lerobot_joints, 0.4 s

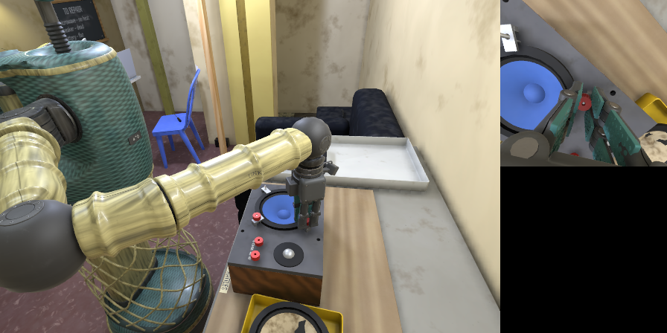R joints 95 39 85 96 -86 -87 27, 791 -139 1034, -1 0 -100, 49 -87 0, 15. Torso joints 708. Base. Camera 854 -664 1551, -30 78 -56, 95 31 -8
{"j1.pos": 94.6, "j2.pos": 38.8, "j3.pos": 84.7, "j4.pos": 95.6, "j5.pos": -86.4, "j6.pos": -87.4, "j7.pos": 26.9, "grip.pos": 14, "t1.pos": 707.9, "forward.pos": 0.0, "left.pos": 0.0, "turn_left.pos": 0.0}

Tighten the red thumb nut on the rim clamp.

{"j1.pos": 95.2, "j2.pos": 38.4, "j3.pos": 83.7, "j4.pos": 95.2, "j5.pos": -86.0, "j6.pos": -87.2, "j7.pos": 73.7, "grip.pos": 0, "t1.pos": 708.8, "forward.pos": 0.0, "left.pos": 0.0, "turn_left.pos": 0.0}
